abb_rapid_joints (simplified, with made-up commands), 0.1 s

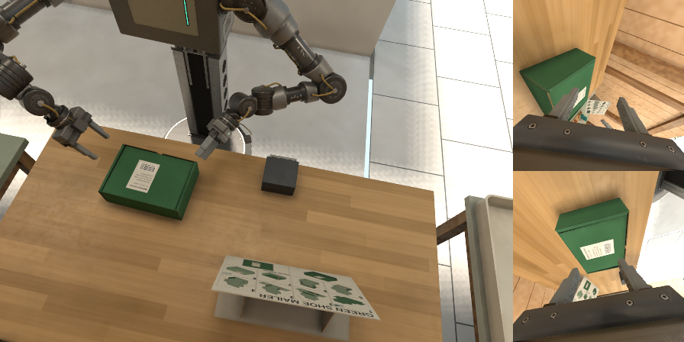R joints 76 36 -74 105 -70 3 67, 511 -110 229, 1 53 -85, -100 2 0, 70. L joints 4 54 -52 138 20 -41 -47, 438 197 192, 82 -43 -37, 41 0 91, 70. Torso joints 803. Base. Camera 953 451 1144, -46 -6 -88, -23 97 5
T_ROB_R: MoveAbsJ [75.6,36.1,-73.9,105.0,-70.4,3.0,67.5], v10, fine, tool0;
T_ROB_R: g_MoveTo 69.5;
T_ROB_L: MoveAbsJ [4.4,53.5,-52.5,138.1,20.0,-40.9,-46.6], v10, fine, tool0;
T_ROB_L: g_MoveTo 70.0;
Set_torso [803.4];
Set_base [0.0,0.0,0.0];

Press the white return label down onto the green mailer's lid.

Stop;
